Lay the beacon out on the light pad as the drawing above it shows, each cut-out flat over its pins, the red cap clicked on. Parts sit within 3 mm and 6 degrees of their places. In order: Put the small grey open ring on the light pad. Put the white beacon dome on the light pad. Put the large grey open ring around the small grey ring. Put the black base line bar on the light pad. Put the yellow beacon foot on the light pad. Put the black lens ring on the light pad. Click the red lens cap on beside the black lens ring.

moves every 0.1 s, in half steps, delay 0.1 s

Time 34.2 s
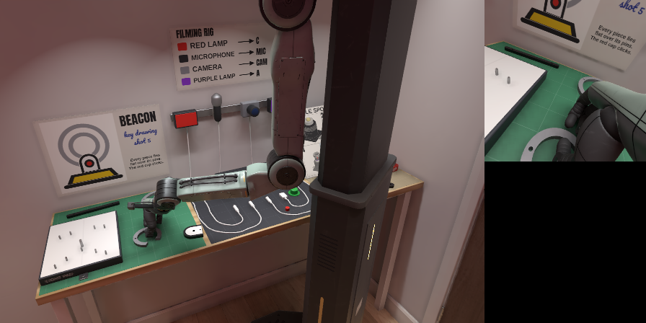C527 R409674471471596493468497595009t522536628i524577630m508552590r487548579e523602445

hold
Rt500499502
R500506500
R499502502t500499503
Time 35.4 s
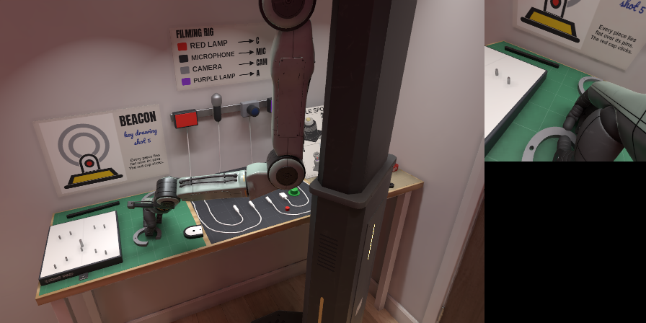C527 R409674471472596492467498595001t522540629i525569632m508552590r487548579e523602445

Rt500503498i500496497m500500496r500501497
Rt500505497i501494496r500500496
Rm500500496
R500494500i501495498m500500496r500500497
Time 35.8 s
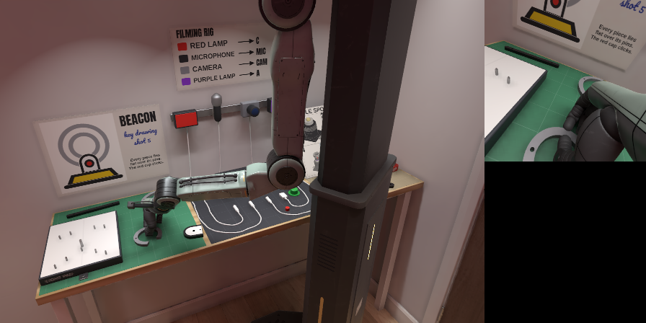C527 R409674471472596492468498595001t522541628i524568630m508552586r487549576e523602445

R500488500t500502499i500497499m500500496r500500497
R500484500m500500496r500500497
R500482500m500500496r500501497
R500476500t501503499
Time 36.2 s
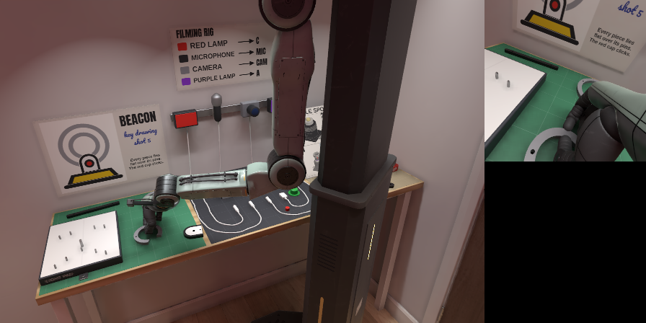C527 R409671471472596492468498595001t522540628i524568630m508553581r487549573e523602445

R500476500
R498484499
R500496500
hold
